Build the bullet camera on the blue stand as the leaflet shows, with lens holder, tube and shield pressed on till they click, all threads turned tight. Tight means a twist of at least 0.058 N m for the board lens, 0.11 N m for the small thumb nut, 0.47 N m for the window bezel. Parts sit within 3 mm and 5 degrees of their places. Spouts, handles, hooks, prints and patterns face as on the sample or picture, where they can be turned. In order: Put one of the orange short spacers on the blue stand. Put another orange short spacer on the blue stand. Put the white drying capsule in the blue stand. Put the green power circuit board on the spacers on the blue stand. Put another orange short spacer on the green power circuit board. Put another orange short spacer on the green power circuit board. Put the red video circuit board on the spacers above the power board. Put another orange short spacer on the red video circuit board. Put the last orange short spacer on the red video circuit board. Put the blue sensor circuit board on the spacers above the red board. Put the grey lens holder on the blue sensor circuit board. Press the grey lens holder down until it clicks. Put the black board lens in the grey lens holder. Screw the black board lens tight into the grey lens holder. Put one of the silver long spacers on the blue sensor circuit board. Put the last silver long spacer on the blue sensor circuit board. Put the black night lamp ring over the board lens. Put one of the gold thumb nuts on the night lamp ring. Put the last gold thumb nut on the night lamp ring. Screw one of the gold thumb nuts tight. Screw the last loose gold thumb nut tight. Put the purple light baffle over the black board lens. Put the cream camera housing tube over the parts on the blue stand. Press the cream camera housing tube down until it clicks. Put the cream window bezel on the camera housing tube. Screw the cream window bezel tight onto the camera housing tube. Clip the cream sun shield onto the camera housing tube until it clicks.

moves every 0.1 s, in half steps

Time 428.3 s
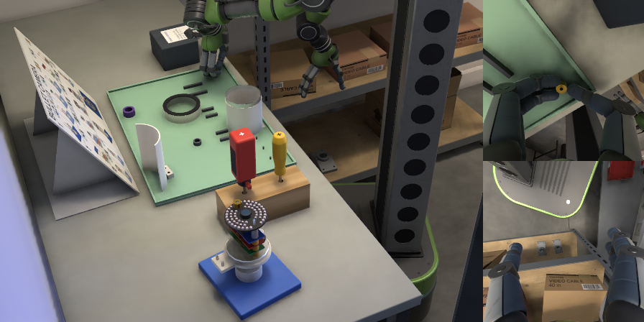C539 R549814719494599485409488461126t500425646i512574647m488574647e565676710 L468760664500600500540500592008t500513629i512488631m488488630e533673613

Lt500496500i500505500m500505500
Lt500500501i500505500m500505500
Lt500499499i500501499m500501499
hold
hold
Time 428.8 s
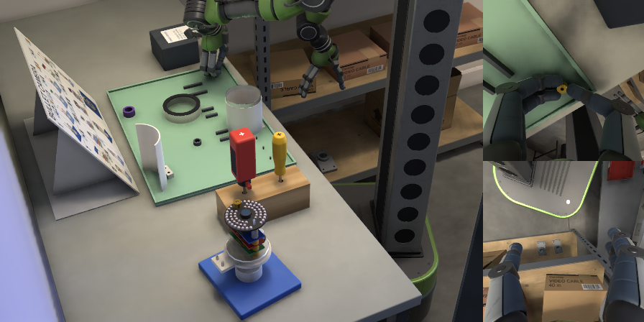C539 R549814719494599485409488461126t500425646i512574647m488574647e565676710 L468761664500600500540500592006t500513629i512490631m488489630e533673613

hold
hold
L502492499
L502482499
L501472494500496500500
L503464486500492500500
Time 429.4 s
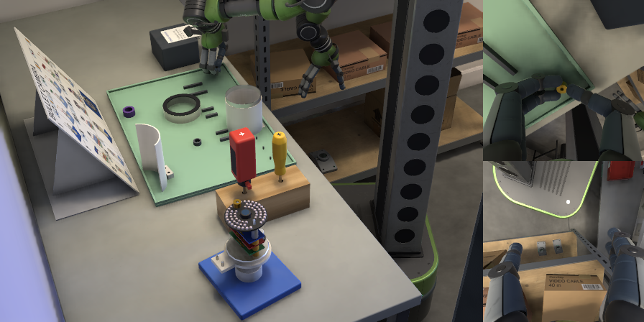C539 R549814719494599485409488461126t500425646i512574647m488574647e565676710 L468758663500600500539500592006t500513629i512490631m488489630e534673613

L505456460500484500500
L507446434500476500500
L508438403500468500500
L508436385500464500500
L509434373500462500500
